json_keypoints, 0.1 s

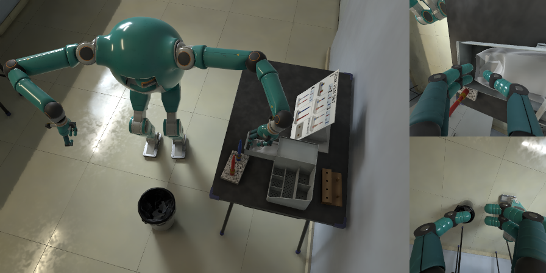R 425 -303 765, 0 0 -100, -99 -13 0, 21, tips 0 -20 129, 12 19 130, -12 18 130. L 436 566 837, -7 -37 -92, 17 91 -38, 18, tips 0 18 145, 12 -17 147, -12 -17 147. Base. Camera 1233 431 2178, -52 -6 -85, -8 100 -2
{"right": {"points": [425.1, -302.3, 885.4, 445.6, -300.0, 765.3, 404.5, -305.3, 765.4], "thumb": [0.0, -20.1, 129.1], "index": [11.5, 18.5, 130.3], "middle": [-11.5, 18.4, 130.0]}, "left": {"points": [444.5, 610.8, 947.7, 439.2, 583.0, 829.6, 432.7, 548.7, 844.0], "thumb": [0.0, 18.1, 145.2], "index": [11.5, -16.7, 146.7], "middle": [-11.5, -16.7, 146.6]}, "base": [0.0, 0.0, 0.000]}

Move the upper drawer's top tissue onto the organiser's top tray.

{"right": {"points": [425.0, -302.1, 885.7, 445.5, -299.9, 765.7, 404.5, -305.1, 765.7], "thumb": [0.0, -20.0, 129.1], "index": [11.5, 18.6, 130.2]}, "left": {"points": [445.6, 612.7, 934.7, 440.3, 585.1, 816.5, 433.7, 550.4, 831.1], "thumb": [0.0, 18.5, 145.1], "index": [11.5, -16.6, 147.0], "middle": [-11.5, -17.4, 146.9]}, "base": [0.1, -0.1, 0.000]}
